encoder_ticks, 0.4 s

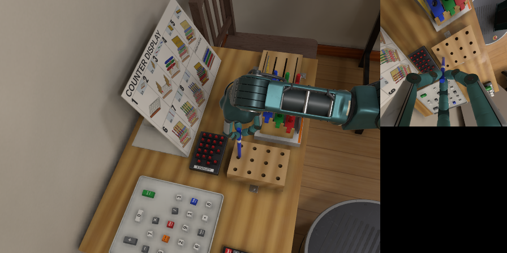R joints -26 22 77 -37 -83 -114, 516 144 180, 0 0 -100, -76 65 0, 7, tips 0 -13 152, 9 5 151, -11 6 152. Torso joints 829. Base. Camera 261 578 936, 40 -41 -82, -81 -58 -11
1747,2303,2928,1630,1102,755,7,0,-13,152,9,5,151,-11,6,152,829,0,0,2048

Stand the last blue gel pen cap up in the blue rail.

1811,2228,3163,1655,1005,610,13,0,9,138,-16,-9,131,17,-10,130,829,0,0,2048
